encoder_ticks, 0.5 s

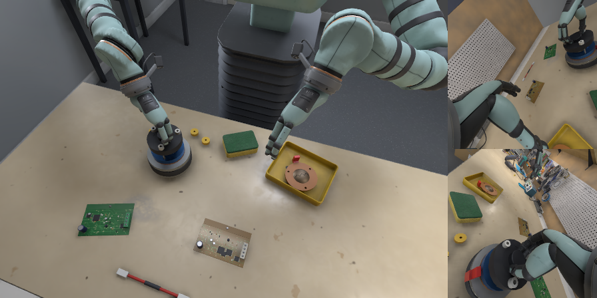R joints 58 55 -55 96 92 -59 9, 540 -151 875, 1 0 -100, 59 81 1, 25, tips 13 21 104, 18 59 105, 4 58 105. L joints 51 44 -33 115 75 -102 69, 514 131 953, 1 0 -100, -93 35 -1, 81, tips 13 16 100, 18 -95 101, 3 -95 102. Torso joints 242. Base. Camera 851 103 1353, -54 -17 -82, -32 95 2
2713,2678,1420,3138,3093,1379,2155,25,13,21,104,18,59,105,4,58,105,2627,2552,1667,3355,2906,882,2839,81,13,16,100,18,-95,101,3,-95,102,242,0,0,2048

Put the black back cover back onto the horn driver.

2696,2665,1415,3126,3071,1397,2135,10,14,40,98,18,45,101,4,52,103,2627,2552,1667,3355,2906,882,2839,80,13,16,100,18,-96,100,3,-95,102,242,0,0,2048
